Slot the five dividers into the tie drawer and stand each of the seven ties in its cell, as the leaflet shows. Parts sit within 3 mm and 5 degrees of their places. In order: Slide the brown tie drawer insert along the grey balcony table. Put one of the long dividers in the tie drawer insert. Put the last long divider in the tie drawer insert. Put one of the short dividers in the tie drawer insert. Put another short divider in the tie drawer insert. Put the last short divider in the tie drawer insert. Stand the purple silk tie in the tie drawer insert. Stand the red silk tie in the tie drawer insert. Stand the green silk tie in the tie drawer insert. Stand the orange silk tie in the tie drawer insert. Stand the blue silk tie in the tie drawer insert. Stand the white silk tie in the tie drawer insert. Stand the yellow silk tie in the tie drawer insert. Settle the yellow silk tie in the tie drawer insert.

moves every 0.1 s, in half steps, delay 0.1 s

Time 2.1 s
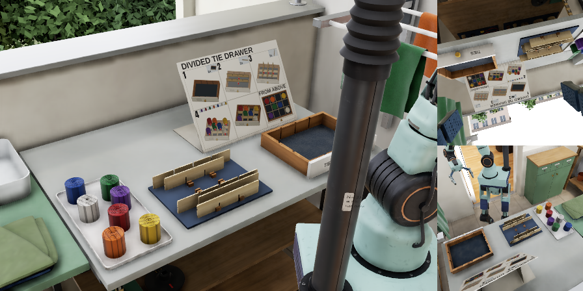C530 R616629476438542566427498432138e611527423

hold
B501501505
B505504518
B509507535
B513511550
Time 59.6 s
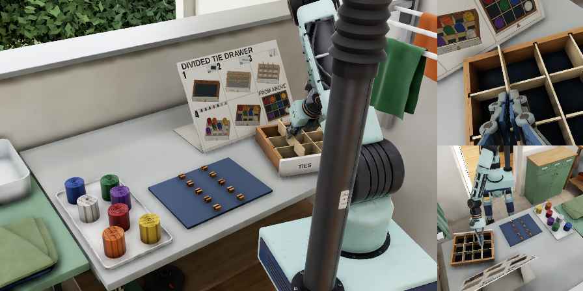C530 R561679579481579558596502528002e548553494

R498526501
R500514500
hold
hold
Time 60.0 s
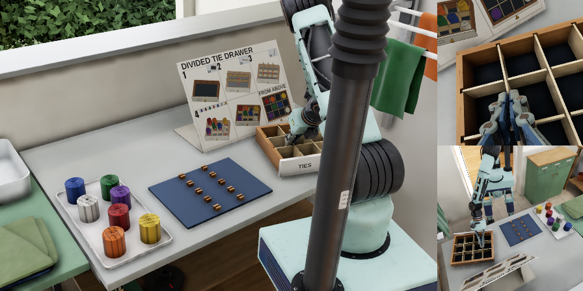C530 R561684579481579559596502528002e547557497

R500506500500500500540
R500506500500500500540
R498504501500500500540
R500498500500500500540
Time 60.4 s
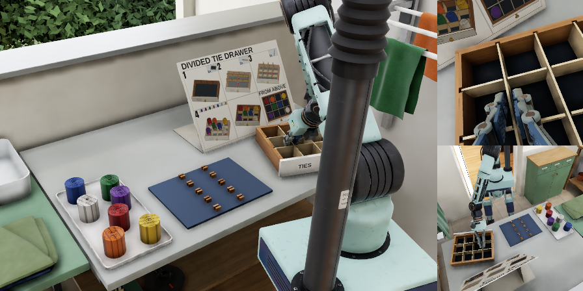C530 R561685579481579559596502528019e547557498

R500498500500500500540
R500500500500500500528
hold
hold
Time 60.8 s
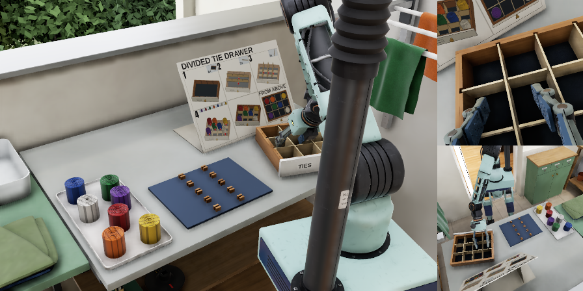C530 R561685579481579559596502528068e547557497

R500484500
R500454500
R484440488500496500500
R456448472500490500500
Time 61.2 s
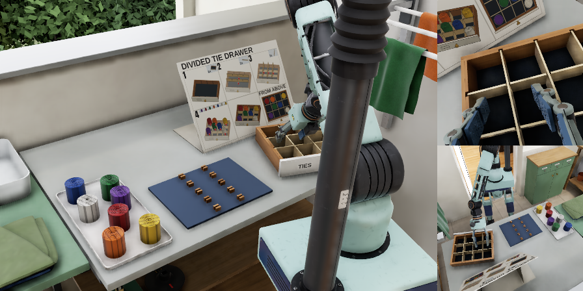C530 R560679579481578559596502529068e548553495

R430470459500486500500e480466456
R418488450500484500500e469478462
R411498445500482500500e469482467
R408500444500482500500e469484467
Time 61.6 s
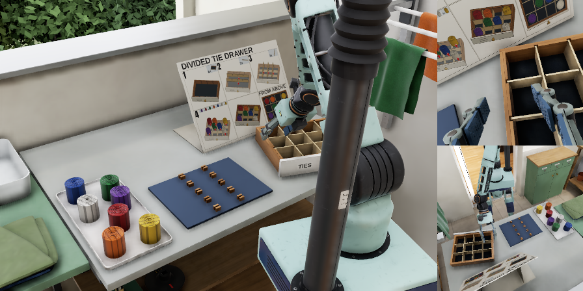C530 R545673569475578557592502539068e545545485

R411500445500482500500e470486469
R410500443498482501500e472488468
R410500443498482501500
R408500444500480500500
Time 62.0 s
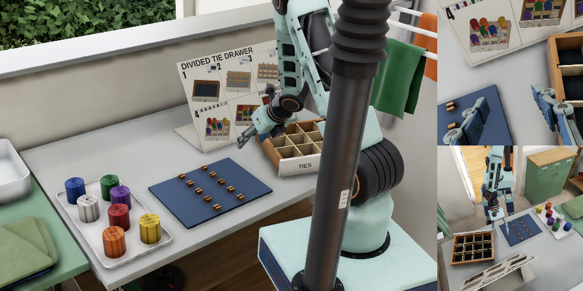C530 R525673557468578553586502551068e538542478

R411500445500480500500
R411500445500482500500
R410498443498482501500e474496467
R407498443498482501500
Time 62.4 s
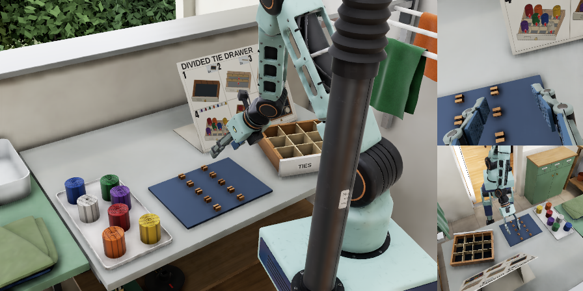C530 R506673544461578548578501562068e533540471

R411500445500482500500
R410500443501480502500
R407498443501480502500
R410498443500482500500
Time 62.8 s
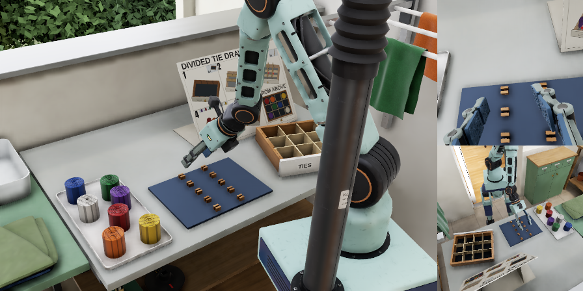C530 R486672532454578542568501573068e527540464

R411498445500482500500
R410498443498482501500e475504473
R410500443498482501500e474506475
R410500443500482500500
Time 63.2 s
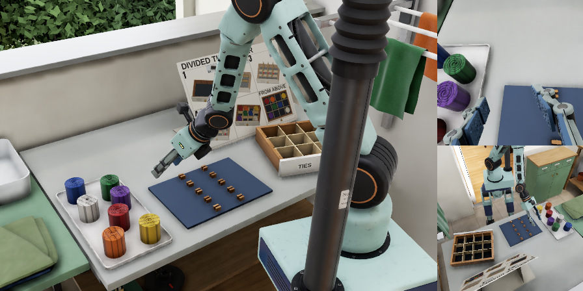C530 R467672519449578535558501581068e522540457

R411500445500482500500
R413498444500482500500
R426498452501484502500
R444498463501488502500
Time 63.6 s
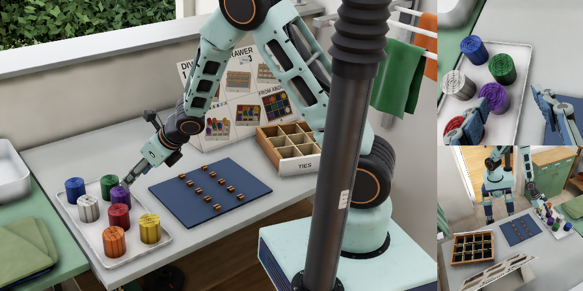C530 R448672507445579528547501588068e517542454

R466500478500492500500
R486500492
hold
hold
